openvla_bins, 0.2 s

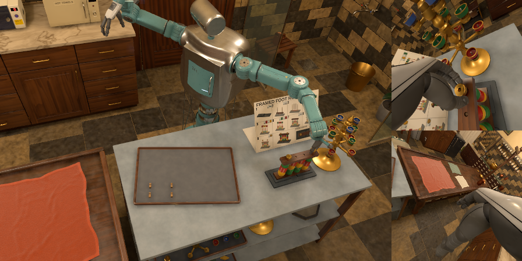R -427 -531 1720, -7 66 75, -64 54 -54, 96, tips 15 -12 123, 21 106 124, 4 106 125. L 605 97 1683, -16 73 66, -62 45 -64, 30, tips 16 -24 124, 23 -69 125, 6 -69 125. Base. Camera 2281, 7 -66 -75

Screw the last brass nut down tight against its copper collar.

128 128 128 128 128 128 255 128 128 128 128 128 128 128 128 128 129 128 129 128 128 128 59 128 124 128 128 131 128 128 132 128 128 128 128
